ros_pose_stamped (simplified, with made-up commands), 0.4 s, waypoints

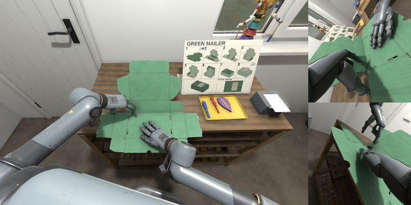R 369 81 748, 14 17 -97, 57 79 22, 28, tips 57 103 74, 33 142 97, 6 153 101, -22 143 98. L 456 273 841, 30 10 -95, -55 83 -9, 56, tips 17 3 123, 28 -95 125, 6 -44 75, -13 -40 67. Base. Head 15 52. Camera 121 18 1400, 60 16 -79, 26 -97 0
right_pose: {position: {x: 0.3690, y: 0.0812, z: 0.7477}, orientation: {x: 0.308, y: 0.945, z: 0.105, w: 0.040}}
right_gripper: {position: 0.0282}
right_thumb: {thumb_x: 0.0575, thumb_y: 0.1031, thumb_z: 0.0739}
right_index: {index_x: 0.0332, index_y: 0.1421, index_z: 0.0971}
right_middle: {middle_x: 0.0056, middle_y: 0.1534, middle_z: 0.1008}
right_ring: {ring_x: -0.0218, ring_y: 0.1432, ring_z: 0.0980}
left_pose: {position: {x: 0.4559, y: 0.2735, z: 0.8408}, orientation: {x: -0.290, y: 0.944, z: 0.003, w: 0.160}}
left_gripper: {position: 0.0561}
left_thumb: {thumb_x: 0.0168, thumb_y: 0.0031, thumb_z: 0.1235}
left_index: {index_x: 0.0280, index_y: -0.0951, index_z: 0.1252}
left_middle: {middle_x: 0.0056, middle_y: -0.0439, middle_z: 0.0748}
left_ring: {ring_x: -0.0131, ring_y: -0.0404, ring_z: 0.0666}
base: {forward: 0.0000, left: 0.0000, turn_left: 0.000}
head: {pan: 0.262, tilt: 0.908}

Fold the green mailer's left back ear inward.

right_pose: {position: {x: 0.3655, y: 0.0751, z: 0.7287}, orientation: {x: 0.309, y: 0.949, z: 0.060, w: 0.021}}
right_gripper: {position: 0.0132}
right_index: {index_x: 0.0323, index_y: 0.1384, index_z: 0.1010}
right_middle: {middle_x: 0.0056, middle_y: 0.1269, middle_z: 0.1222}
right_ring: {ring_x: -0.0218, ring_y: 0.1432, ring_z: 0.0990}
left_pose: {position: {x: 0.4134, y: 0.2680, z: 0.8435}, orientation: {x: -0.277, y: 0.951, z: 0.031, w: 0.131}}
left_gripper: {position: 0.0576}
left_thumb: {thumb_x: 0.0169, thumb_y: 0.0033, thumb_z: 0.1235}
left_index: {index_x: 0.0279, index_y: -0.0976, index_z: 0.1244}
left_middle: {middle_x: 0.0056, middle_y: -0.0440, middle_z: 0.0749}
left_ring: {ring_x: -0.0131, ring_y: -0.0404, ring_z: 0.0664}
